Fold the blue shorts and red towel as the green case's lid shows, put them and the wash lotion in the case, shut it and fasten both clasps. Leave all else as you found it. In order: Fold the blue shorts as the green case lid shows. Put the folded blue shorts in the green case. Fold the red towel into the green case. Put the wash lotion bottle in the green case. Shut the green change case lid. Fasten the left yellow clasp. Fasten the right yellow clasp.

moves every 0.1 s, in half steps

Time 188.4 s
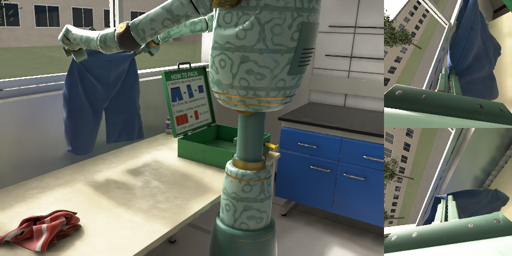C516 R429540710429548552567567531003e539498690 L382539642482536591550584477004e451515549

L498498502
hold
hold
hold
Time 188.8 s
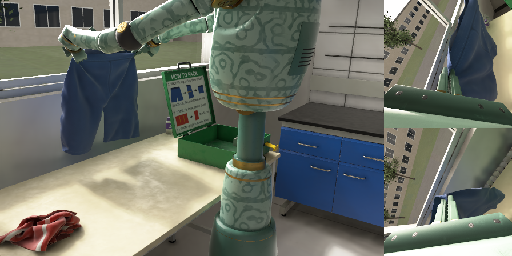C516 R429540710429547552567567531003e539498690 L382539642481536591549584477004e451514551

hold
hold
R504496499
hold
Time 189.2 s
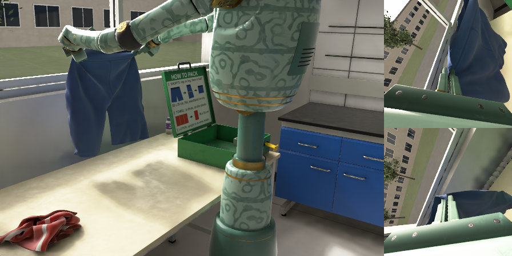C516 R429540710429547552567567531003e539498690 L382539642482536591549584477004e451514551

hold
hold
hold
B497504500
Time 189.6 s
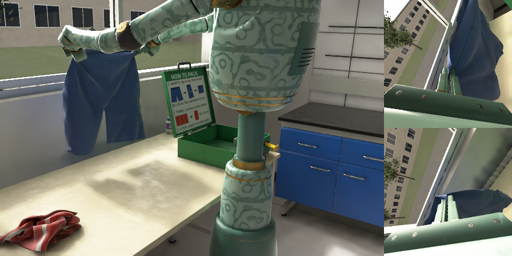C516 R429540710429547552567567531003e539498690 L382539642482536591549584477004e451514551

B491511500
B484518500
B480523501
B478525501
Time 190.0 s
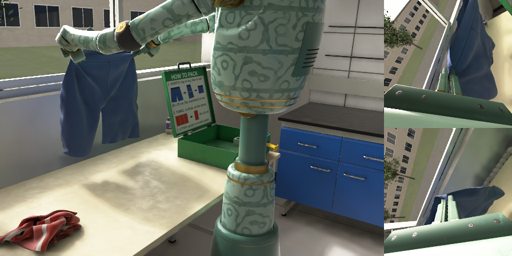C516 R430540699428547551567567531003e540498681 L383539631481536591549584477004e452514542

B479524500
R501500504 B483519500
B490511500
hold
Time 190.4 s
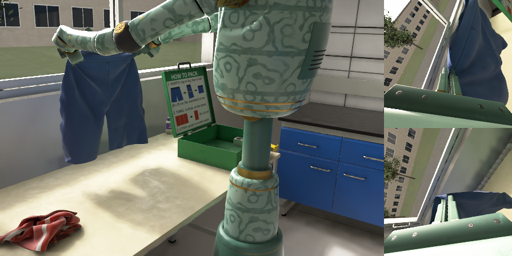C516 R431539689429547552567567531003e541498671 L384539621481536592549584477004e453514531

hold
hold
hold
hold
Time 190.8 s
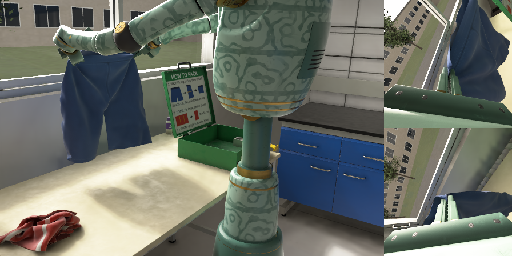C516 R431540691429547551567567531003e541498670 L384539623481536591549584477004e453514531

hold
hold
hold
hold
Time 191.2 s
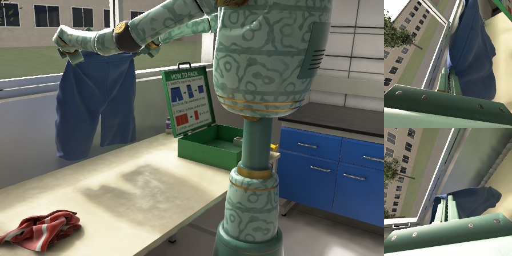C516 R431540691429547551567567531003e541498670 L384539623481536591549584477004e453514531

hold
hold
hold
hold
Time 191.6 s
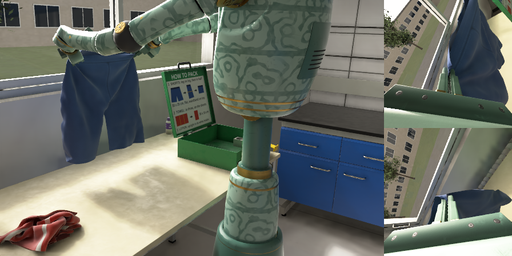C516 R431540690429547552567567531003e541498670 L384539622481536591549584477004e453514531

Re502504502 Le499506496
Re501506504 Le497512494
Re501508504 Le497514494
Re501508504 L502494498e497514494
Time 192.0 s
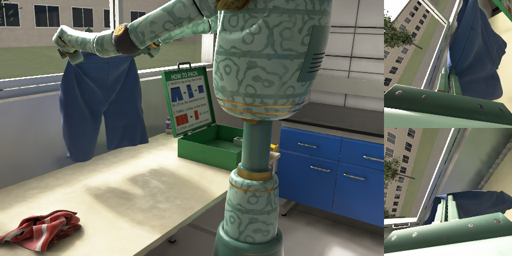C516 R431540690429547551567567531003e541499671 L384539622481536591549584477004e453516530

Re501510506 Le495516493
R502496500e501512506 Le495518491
Re501514506 Le493520491
Re501514506 Le493520493
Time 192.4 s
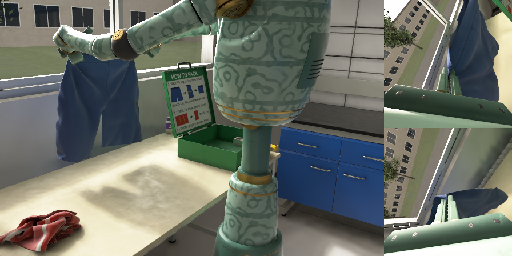C516 R431540690429547551567567531003e541502672 L384539622481536591549584477004e452520528

Re501516506 Le493522493
Re501518506 Le491524493
Re501520506 Le491526493
Re501518506 Le491524493
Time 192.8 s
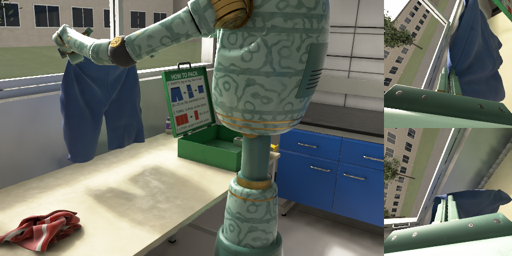C516 R431540690429547552567567531003e542505673 L384539622481536591549584477004e450525527

Re501518506 Le491524493
R502496500e501520506 Le491524495
Re500520504 Le491524495
Re500520504 Le490524497
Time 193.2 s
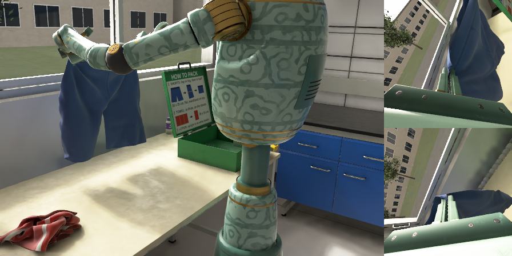C516 R431539690429547552567567531003e542509675 L384539622481536591549584477004e448530526

Re500522504 Le490524497
Re500522504 Le490524497
Re500522504 Le490524497
R500498498e498522502 Le492524499
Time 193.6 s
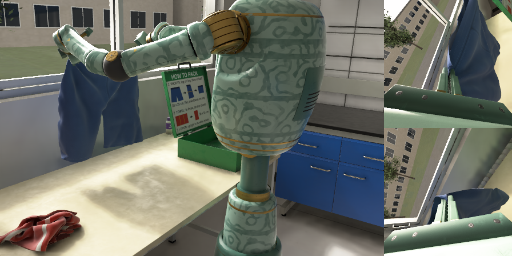C516 R431540690429547552567567531003e542514676 L384539622481536591549584477004e446535525

Re498520502 Le492522499
Re498520502 Le492522499
Re500522502 L502498498e492522501
Re498520502 Le492520501
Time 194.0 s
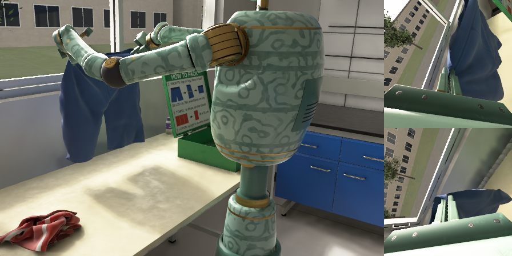C516 R431539690429547552567567531003e542519676 L384539622481536591549584477004e445540525

Re498518502 Le492520501
Re498522502 Le492522501
Re498522502 Le492522503
Re498522502 Le492520503
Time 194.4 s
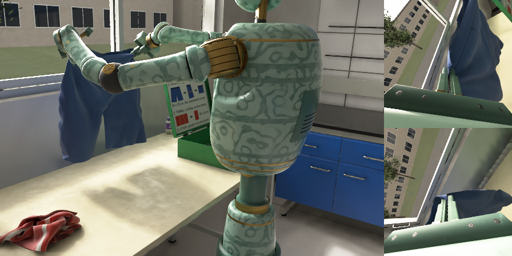C516 R431540690429547552567567531003e541523676 L384539622481536591549584477004e443544525

Re496522501 Le492520503
Re496522501 Le492522503
R502498500e496522500 Le492522503
Re496522500 L502498498e494520503
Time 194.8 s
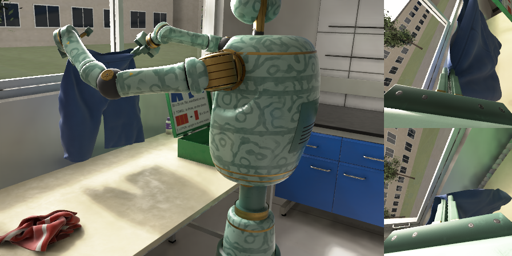C516 R431540690429547552567567531003e540528676 L384539622481536591549584477004e441549526

Re496518500 Le494516503
Re496514500 Le496512503
Re496514500 L500500498e496512503
Re498512500 Le496510503
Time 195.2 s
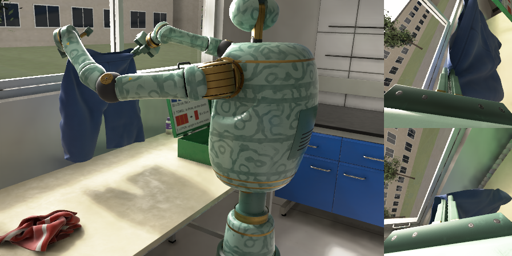C516 R431540690429547552567567531003e539531676 L384539622481536591549584477004e440552527

Re498512500 Le496512503
R500498500 L502498498
Re498508500 Le498506502
Re500506500 Le498504502
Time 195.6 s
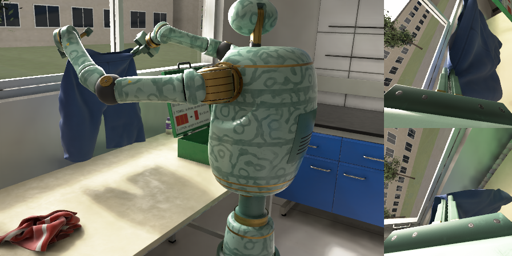C516 R431539690429547552567568531003e539533676 L384539622481536591549584477004e439553527

hold
R502500500
hold
hold
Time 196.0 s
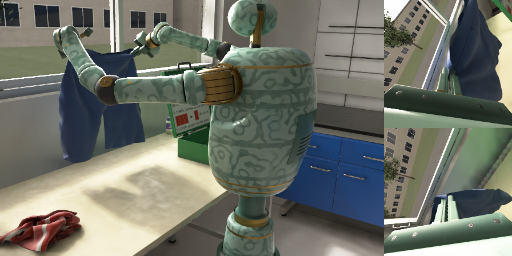C516 R431540690429547552567567531003e539534676 L384539622481536591549584477004e439554527

hold
hold
hold
hold
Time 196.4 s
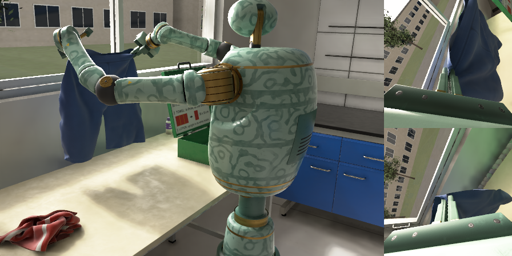C516 R431540690429547552567567531003e539534676 L384539622481536591549584477004e439554527

hold
hold
hold
hold
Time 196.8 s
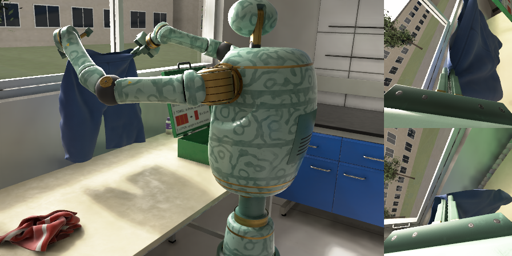C516 R431540690429547552567567531003e539534676 L384539622481536591549584477004e439554527

hold
hold
hold
hold
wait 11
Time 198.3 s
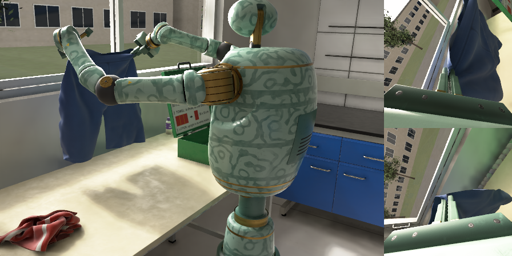C516 R431540690429547552567567531003e539534676 L384539622481536591549584477004e439554527

R509502493 L507502495
R518508488 L515508490
R524514483 L524516483
R529518477 L531520478
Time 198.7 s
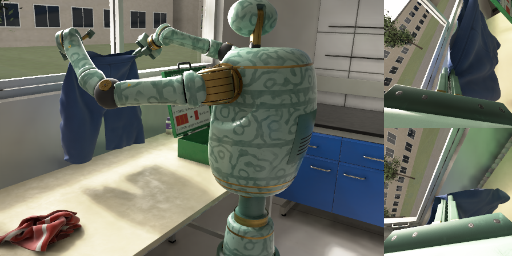C516 R434542688429547552567568531003e541535678 L386541621481536591549584477004e439557524

R533522478 L533522476
R533522476 L533522476502500500500
R533522478 L533522478
R533522478 L533522478
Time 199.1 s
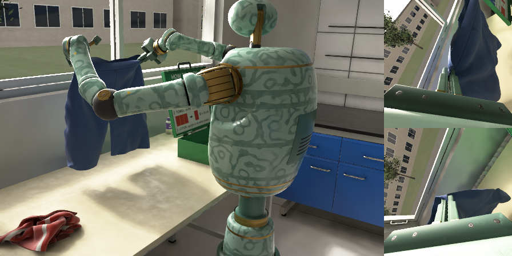C516 R440547683428547552567568531003e546537682 L393546616480535592549584478004e440563514

R533522478 L533524476
R531522478 L533524476
R531524476 L531522478
R533524478e519502510 L531522478
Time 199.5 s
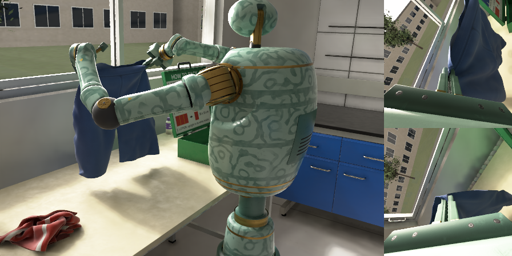C516 R447552679428547552567568531003e549540684 L400551611480535592549584478004e442567506

R533524478 L531524478
R531522478 L533524478
R531524478 L531524478
R531524478 L531524476
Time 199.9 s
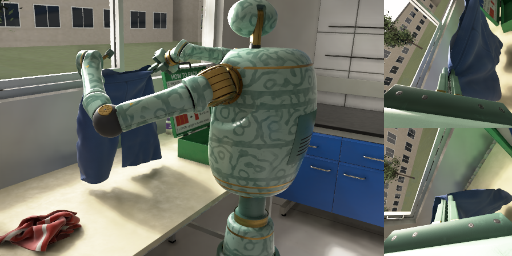C516 R453557674428547551567568531003e553541686 L406557607480535592549584478004e444571498

R531524480 L531524478
R531524480 L531524478
R531526480 L529526479
R531526480502500500500 L529526479
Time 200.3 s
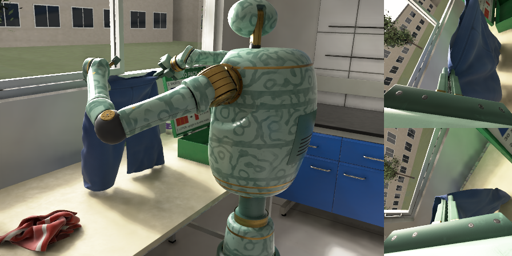C516 R460563670428547551567568531003e555544687 L412562602481535592549584478004e447573490

R529526479 L529528479
R529528479 L529528479502500500500
R526530481 L527528479
R526530481500500502500e508540503 L526530481
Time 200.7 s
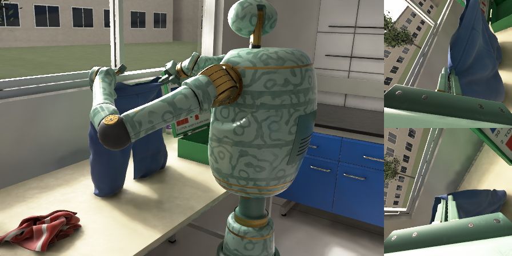C516 R466569665428546552566568532003e557548688 L418569598481534592549584479004e451574483

R526530481e504552499 L526530481
R528530483e508550499 L528530481
R526528481502500500500e505552495 L527528479
R527530479e507562493 L527530479502500502500
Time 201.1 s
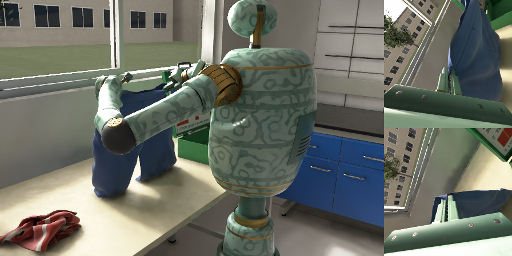C516 R471576661428546551566568532003e559559688 L424575594480534592549584479004e455574476

R526530481502500502500e509566489 L526530481
R528530483e512564487 L526530481
R528530483e512560485 L526530481
R526528481e512556483 L528530481
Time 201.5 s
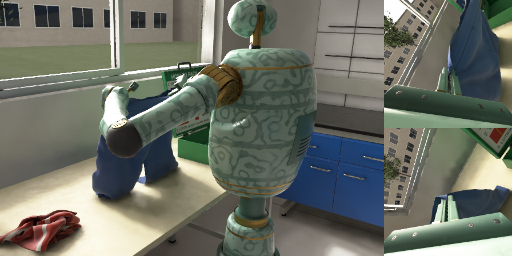C516 R477583658427545551565569532003e561572685 L430582590480534592549585479004e459574470

R526530481e514552482 L526528481500500502500
R526530481502502500500e516552484 L527530479
R526530481e516548484 L526530481
R527530479502500502500e518542484 L526530481
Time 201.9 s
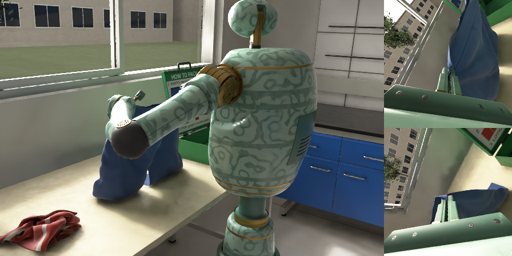C516 R483589654427545552565568532003e564583681 L435589586480534592548585479004e463573465

R527530479e523544481 L526530481502500502500
R526530481e525546479 L526528481
R522524485e523538481 L522524485
R515516490e516526486 L514518488
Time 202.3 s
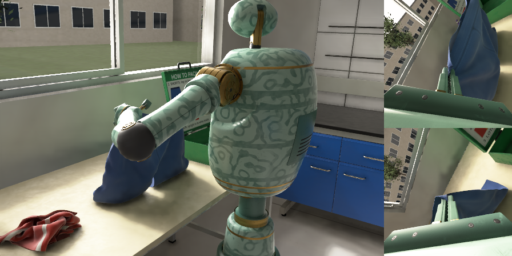C516 R488595650427544552565569533003e569592677 L440595582480533592547586480004e467573461

R509508495e509514493 L507508495
hold
hold
hold
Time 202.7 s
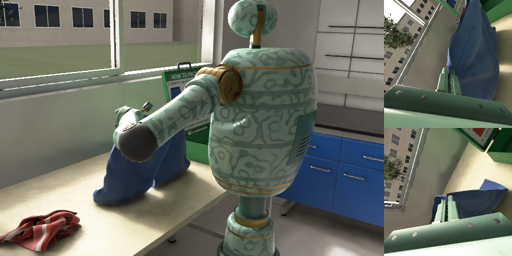C516 R489597649427544552565569533003e570593676 L441596581480533592547586480004e468573460

hold
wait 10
R500498502
L498500502 B499500500
R498500504 B497500500
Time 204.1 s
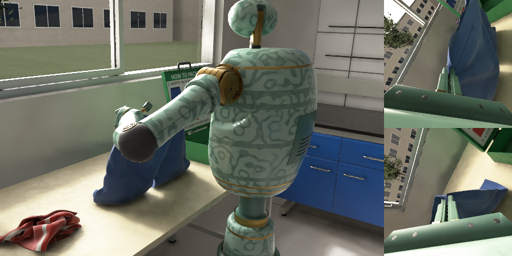C516 R489596649427544552565569533003e570593676 L441596581480533592547586480004e468573460

R496500503 L496498503 B496500500
R496498503 L496496503 B496501500
R493498505 L491498505 B495501500
R491498509 L489500507 B494500500
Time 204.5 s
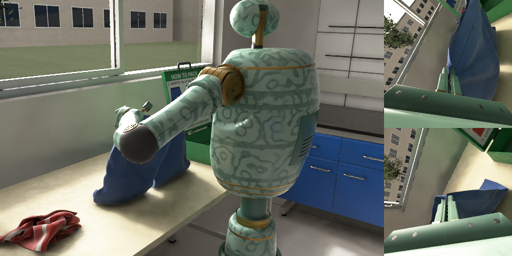C516 R488597649427544552565569533003e571592676 L441596581480533592547586480004e469574460

R491498509 L491498509 B494500500
R491498511 L491496509 B493501500
R489500511 L487500510 B491501500
R487500510 L485500510 B490501500
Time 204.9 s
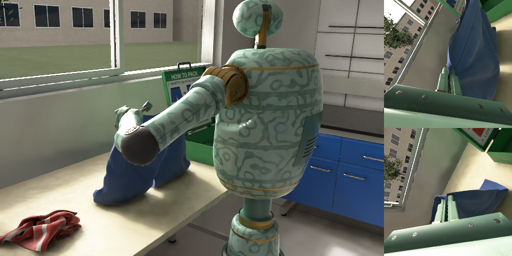C516 R488597649427544552565569532003e573591675 L441596581480533592547586480004e469575461

R487498510 L487498510 B490501500
R484496514e495484509 L484498512 B489501500
R482498516e495482511 L482498514 B489501500
R484498514 L482498514 B488501500
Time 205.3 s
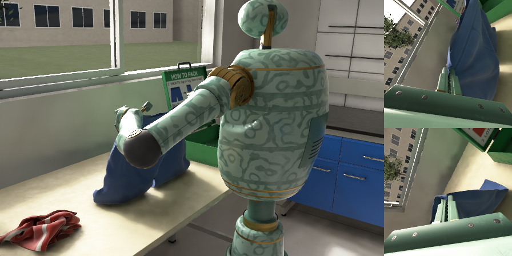C516 R488596649427544552565569533003e576588673 L441596581480533592547586480004e471577461

R482500514 L480498516 B487501500
R482498516 L480498516 B486501499
R480498518 L480498518 B486501499
R479498520 L478500517 B485501500
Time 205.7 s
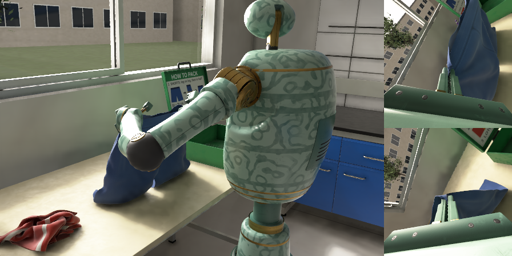C516 R489597649427544553565569532003e579586671 L441596582480533592547586480004e473579462

R477500519 L477498519 B485501500
R477498519e495482509 L478498517 B485501500
R477498519 L475498519 B484501500
R477500521 L475498519 B483501500
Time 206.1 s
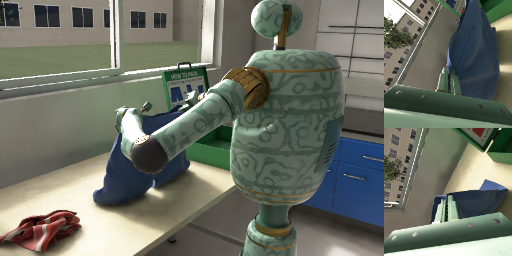C516 R489597649427544553565569532003e583583668 L441596582480533592548586480004e475581463

R477498519 L475498519 B483502500
R477498519 L475498519 B483502500
R473498521 L473498521 B483501500
R473498523 L473498521 B483501500
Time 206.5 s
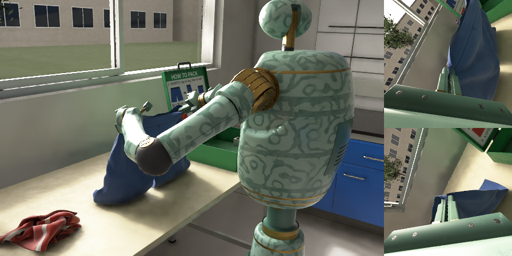C516 R488597649427544553565569533003e587582663 L441596582480533592548586480004e478583464

R475498523e491484505 L475498523 B482502499
R477498521 L473498521 B482502499
R475498519 L474498519 B482501500
R475500521 L475498521 B482501500
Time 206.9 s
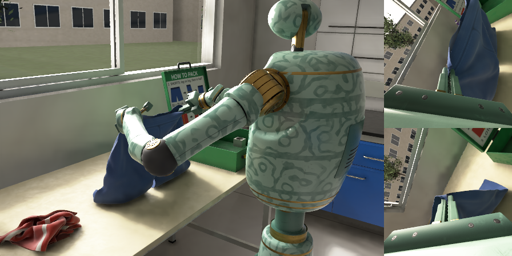C516 R489597649427544553565569533003e591579659 L441596582480533592547586480004e481584465

R475498523 L475498523 B483501500
R475496523 L473498521 B483501500
R475498521 L473498521 B483502500
R477498519e488488501 L475498519 B483502500
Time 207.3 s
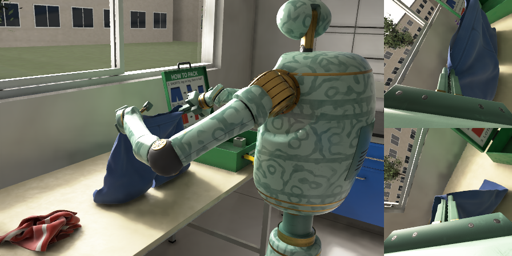C516 R489597649427544553565569532003e594578653 L441596582480533592547586480004e485585467

R475498519e490486503 L475498519 B483501500
R477498521 L475498519 B483501500
R479500522 L477498519 B484501500
R477498519 L477498519 B485501500
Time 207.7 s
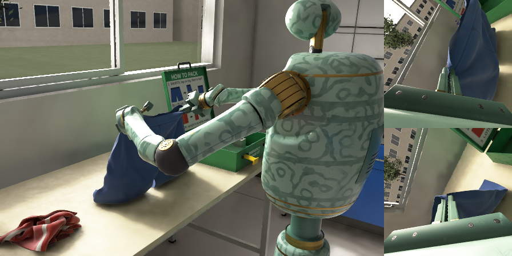C516 R489597649427544553565569533003e596576649 L442596582480533592547586480004e489585469

R478498517 L476498517 B485502500
R480498518 L478500517 B485502499
R480498516 L480498516 B486501499
R482498516 L482498516 B486501500
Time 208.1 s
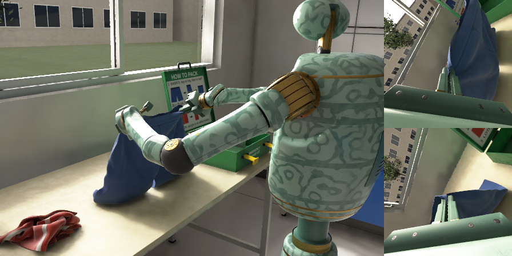C516 R489597649427544553565569533003e598575644 L442596582481533592548586480004e493585472

R482498518 L482498518 B487501500
R484498514e488490499 L480496514 B488501500
R484498512e490488499 L482498512 B488501500
R484500512 L484498512 B489501500
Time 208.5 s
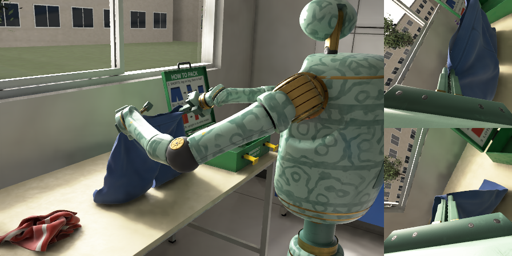C516 R489597649427544553565569533003e600573639 L442596582481533592548586480004e496585474

R486496512 L486496512 B490501500
R488498513 L487498510 B491500500
R489498511 L489500511 B492500500
R491500509 L489498509 B492501500
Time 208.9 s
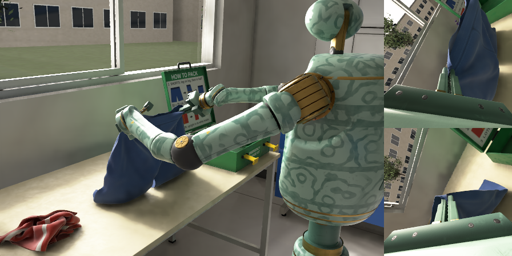C516 R489597649427544553565569532003e601572636 L442596582480533592548586480004e499584476

R491498507 L491498507 B493501500
R493496505 L491498505 B494500500
R495498507 L493498505 B495500500
R495500507 L495498505 B496501500
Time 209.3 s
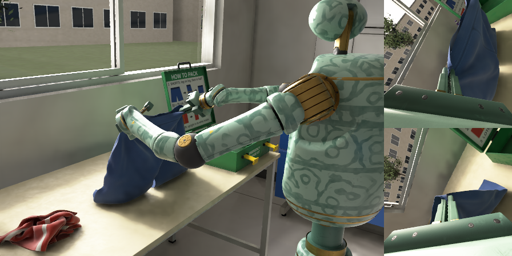C516 R490597649427544553565569532003e601572634 L442596582480533592548586480004e501583477

L496498503 B497500500
R498498500
R500498502 L500498500 B499500500
hold
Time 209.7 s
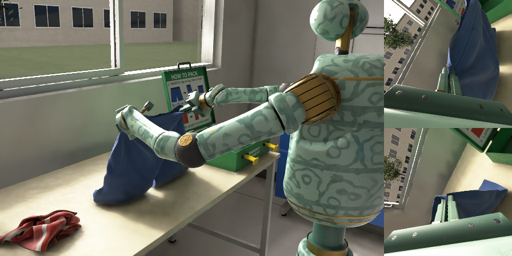C516 R490597649427544553565569532003e601572633 L442596582480533592548586480004e502583478

hold
hold
R507506495 L507506495
R513514492 L513514492
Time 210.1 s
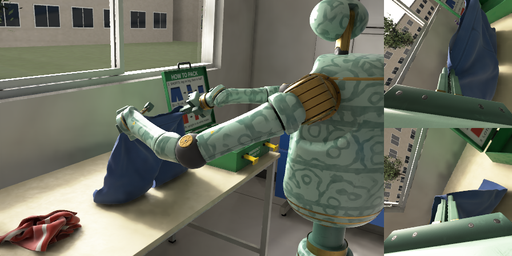C516 R490598649427544553565569533003e602572633 L443597581480533592548586480004e502583477

R520522486 L520522486
R525528481502500502500 L525526481502500502500
R526530481 L527530479
R526532481 L527532479
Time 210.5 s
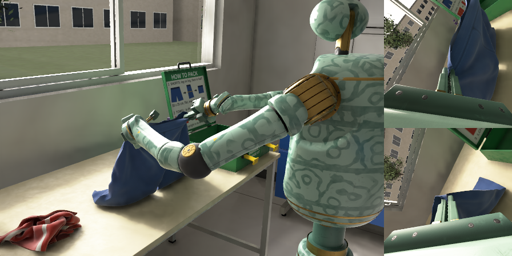C516 R495604645427543553564569533003e606577633 L447603578480532593547586480004e504588472

R525532481 L526532481
R525532481502500502500 L526532481502500502500
R526532481e520516500 L526530481
R527532479 L527530479
